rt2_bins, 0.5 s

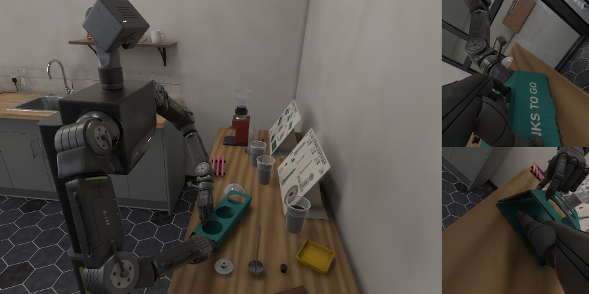R 319 -21 -17, 2 10 -100, 6 99 10, 25, tips 46 87 63, 22 120 81, 4 129 86, -15 123 79, -33 103 72. L 307 112 49, 25 -26 -93, 5 96 -26, 45, tips 22 0 100, 12 -78 101, 5 -37 63, -9 -34 56, -18 -33 50. Base. Camera 453 -764 808, -9 90 -43, 99 12 2

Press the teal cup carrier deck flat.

0 144 92 128 128 128 113 223 128 128 128 128 128 128 128 128 127 127 128 129 128 128 127 153 93 128 128 129 113 161 127 128 128 128 128 128 128 128 128 128 128 128 128 128 128 108 141 144
